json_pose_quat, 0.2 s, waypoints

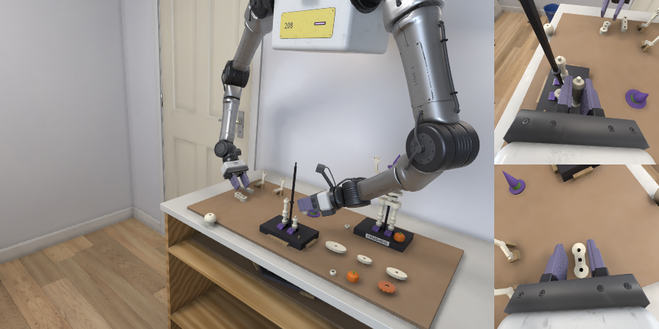R 74 -290 873, 1 79 -62, 100 -1 0, 34. L 47 34 918, 38 -81 -45, -92 -35 -16, 17. Base. Camera 757 718 1366, -54 -78 -32, -83 56 5
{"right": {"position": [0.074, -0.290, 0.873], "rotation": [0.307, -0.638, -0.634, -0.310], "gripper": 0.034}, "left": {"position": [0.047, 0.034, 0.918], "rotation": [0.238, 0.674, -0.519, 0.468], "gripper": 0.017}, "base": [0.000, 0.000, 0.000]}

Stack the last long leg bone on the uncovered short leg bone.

{"left": {"position": [0.057, 0.041, 0.926], "rotation": [0.298, 0.639, -0.494, 0.509], "gripper": 0.000}}
